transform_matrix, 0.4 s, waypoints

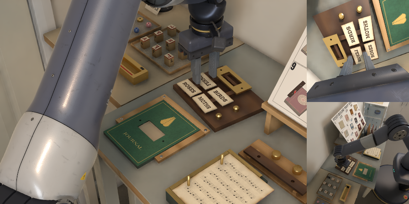R 612 181 40, 0 0 -100, -96 26 0, 33. Camera -31 -360 686, 50 56 -65, 72 -69 -4
matrix: -0.264 -0.964 0.003 0.612 -0.964 0.264 0.000 0.181 -0.001 -0.003 -1.000 0.040; gripper: 0.033

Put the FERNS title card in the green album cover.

matrix: -0.256 -0.967 -0.007 0.613 -0.967 0.256 -0.002 0.180 0.004 0.006 -1.000 0.032
